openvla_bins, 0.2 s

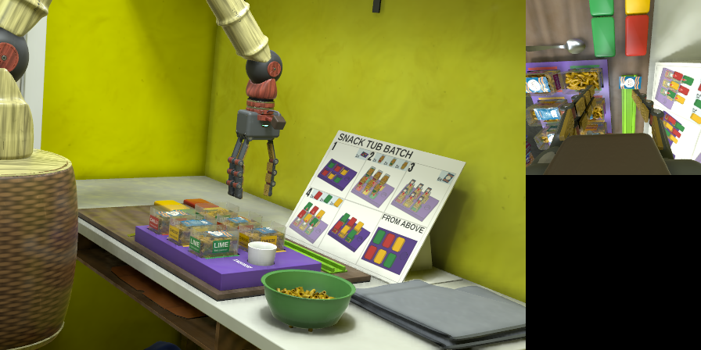R -24 31 2000, -10 98 18, 82 -2 57, 77. Base. Camera 1314, 9 -98 -18

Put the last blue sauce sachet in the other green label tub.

149 139 143 128 128 128 148 128 128 128
